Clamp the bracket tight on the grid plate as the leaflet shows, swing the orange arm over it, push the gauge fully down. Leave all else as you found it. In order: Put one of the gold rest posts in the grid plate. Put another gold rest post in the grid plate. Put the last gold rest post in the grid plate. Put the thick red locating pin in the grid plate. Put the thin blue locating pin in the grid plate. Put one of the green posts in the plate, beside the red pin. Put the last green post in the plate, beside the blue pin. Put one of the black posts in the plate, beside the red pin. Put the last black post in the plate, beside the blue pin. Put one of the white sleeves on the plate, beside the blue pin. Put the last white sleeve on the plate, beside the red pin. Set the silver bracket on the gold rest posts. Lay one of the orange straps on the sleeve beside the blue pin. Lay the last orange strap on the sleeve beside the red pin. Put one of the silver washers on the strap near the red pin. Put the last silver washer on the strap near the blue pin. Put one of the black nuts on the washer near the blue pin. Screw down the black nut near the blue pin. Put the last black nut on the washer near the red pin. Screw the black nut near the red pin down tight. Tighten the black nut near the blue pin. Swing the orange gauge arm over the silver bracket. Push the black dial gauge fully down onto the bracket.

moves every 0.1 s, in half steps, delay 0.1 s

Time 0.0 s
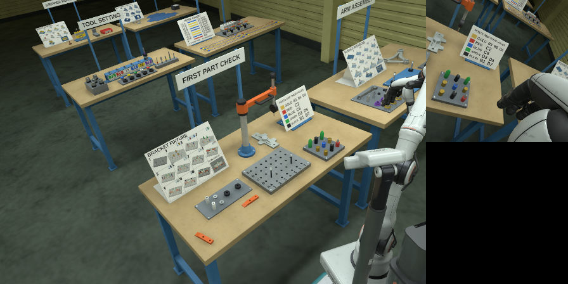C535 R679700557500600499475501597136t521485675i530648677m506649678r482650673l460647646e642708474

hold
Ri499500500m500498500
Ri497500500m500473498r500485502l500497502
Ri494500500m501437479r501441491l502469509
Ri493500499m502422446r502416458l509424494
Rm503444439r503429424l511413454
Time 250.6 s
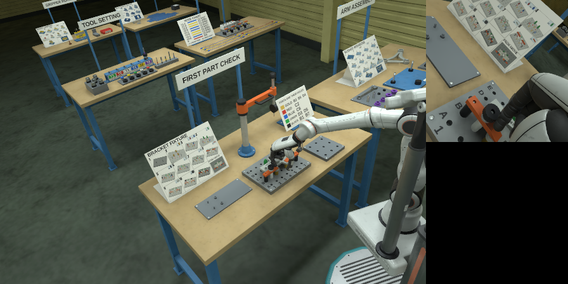C535 R552774570499600500414499550030t521529677i521599678m509562605r486557594l470555584e665676502

R485502471i501502500
R480500477i500504501
R477500482i500507501
R475500492i499508502
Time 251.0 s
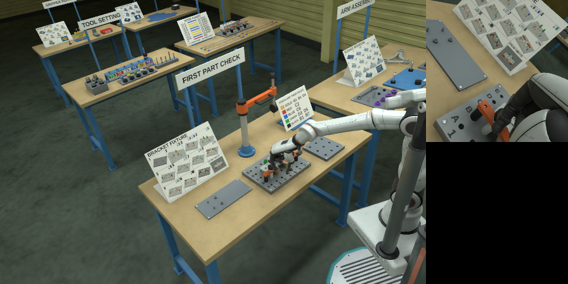C535 R549774563500600500413500550028t521529677i523595677m509562605r486557594l470555584e665676501

R474500498i499509501
R476500508i498510501
R479500516i498510501
R486498524i498510501
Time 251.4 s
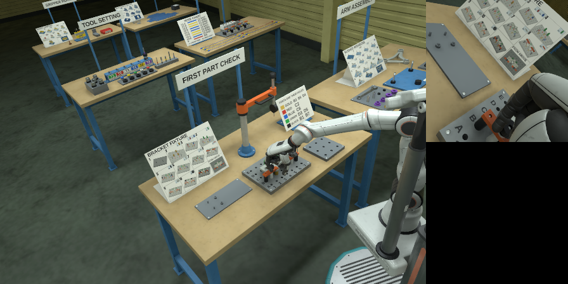C535 R544775563500600500413500549030t521529677i523600678m509562605r486557594l470555584e660677503

R495498529
R504498533i497506500
R509500531i497500500
R516500528i498496500
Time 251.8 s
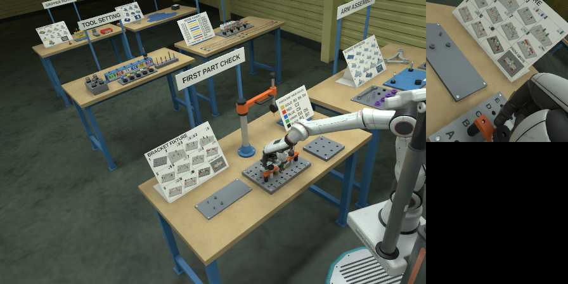C535 R542774567500600500413500549036t521530677i522611679m509562605r486557594l470555584e658678505

R522498524i499493500
R524498514i500492499
R528498507i501491499
R527498500i501491499
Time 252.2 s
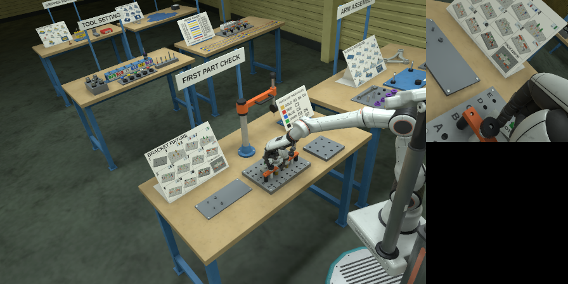C535 R546775573500600500413500549035t521529677i519609679m509562605r486557594l470555584e659678506

R526500493i502490499
R521500484i502491499
R516500477i502492499
R510498471
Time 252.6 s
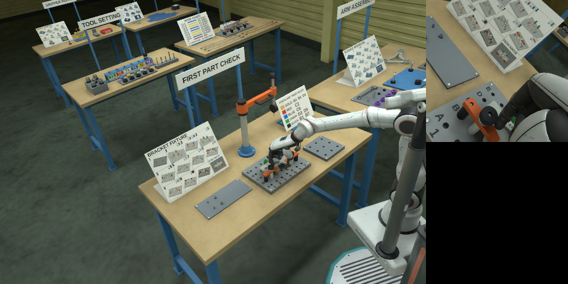C535 R551775572499600500413499550032t521529677i520604678m509562605r486557594l470555584e664677502

R502498468i502495500
R493500468
R485500471i501502501
R480500477i500505501
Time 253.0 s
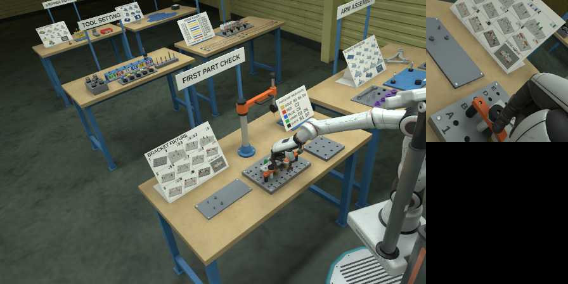C535 R552774566499600500413499550028t521529677i522595677m509562605r486557594l470555584e666676501

R476500481i500507501
R475500492i499508501
R474500498i499509501
R476500508i498509501
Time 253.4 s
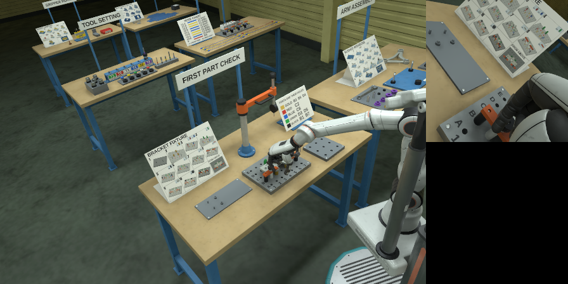C535 R547775562500600500413500550028t521529677i523597677m509562605r486557594l470555584e664677501

R481500517i498510501
R486498524i498509501
R492498530
R501498534i497507500
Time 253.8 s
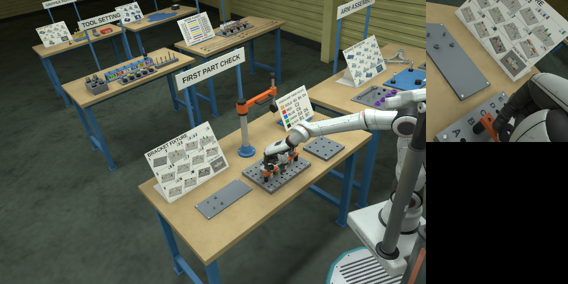C535 R542775565500600500413500549033t521530677i523605679m509562605r486557594l470555584e658678505

R511500532i497501500
R518498527i498497500
R521498521i499494500
R524498514i500492499
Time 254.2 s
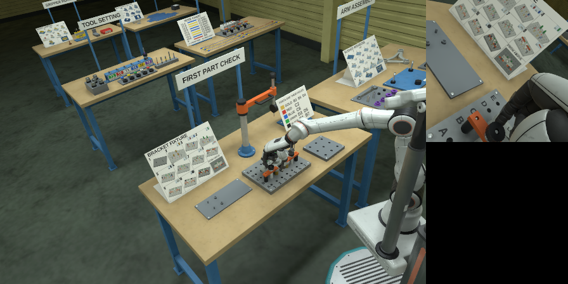C535 R543775571500600500413500549036t521529677i520612679m509562605r486557594l470555584e658678506

R527500509i501491499
R527498500i501491499
R524500492i501491499
R521498484i501491499
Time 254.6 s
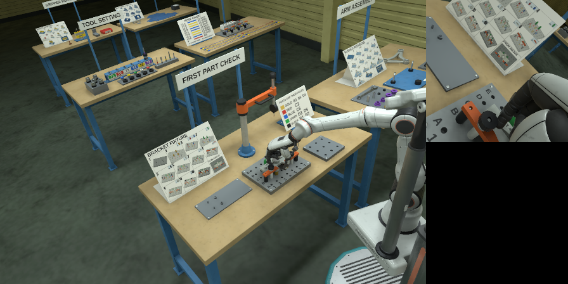C535 R549775573499600500413500550034t521529677i520607678m509562605r486557594l470555584e662677504

R518498477i502491499
R510498471i502492499
R501500467i502493500
R492500467i502497500
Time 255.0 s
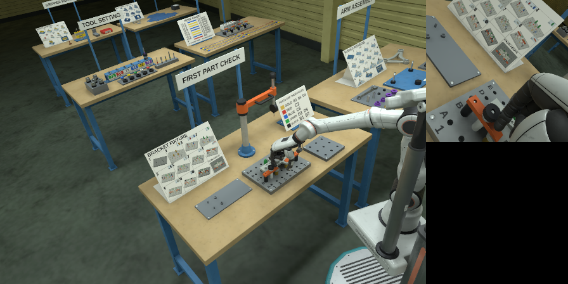C535 R552775570499600500414499550030t521529677i520600677m509562605r486557594l470555584e665677502

R485500471i501501501
R480500477i501505501
R477500484i500507501
R475500492i499508501
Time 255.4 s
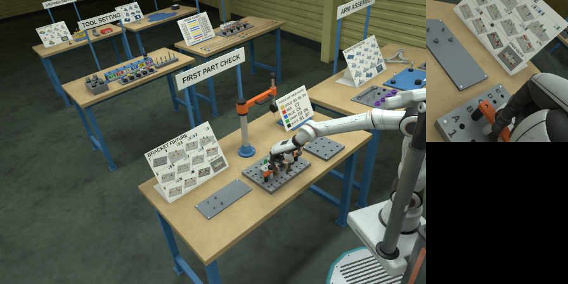C535 R549775563500600500413500550028t521529677i523595677m509562605r486557594l470555584e664677501

R476500499i499509501
R478500509i498510501
R481498517i498509501
R486498524i498509501
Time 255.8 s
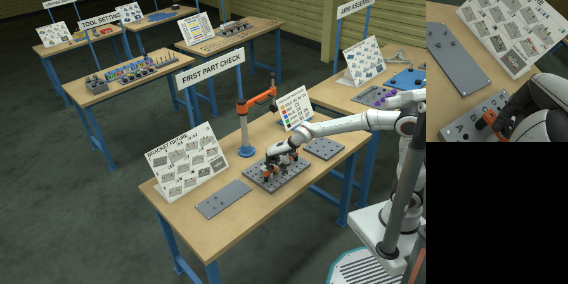C535 R544775562500600500413500549029t521529677i523599678m509562605r486557594l470555584e661677503

R491498531i497510501
R492498539i497509501
R492496545i496509500
R497484530
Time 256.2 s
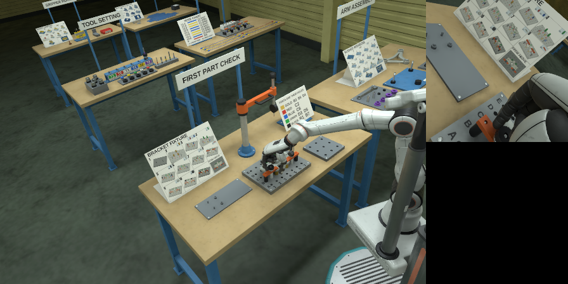C535 R541775567500600500413500548034t521530677i521608679m509562605r486557594l470555584e657678505

R500470509i500496500
R501458498i501494500
R502458496i501494500
R503472499
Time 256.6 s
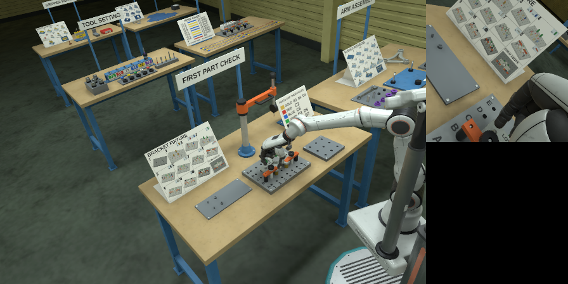C535 R540770571500600500413500549034t521529677i521607679m509562605r486557594l470555584e657678506

hold
hold
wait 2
Rt500496501i501505501m500500506
Rt500482502i503519502m499502527
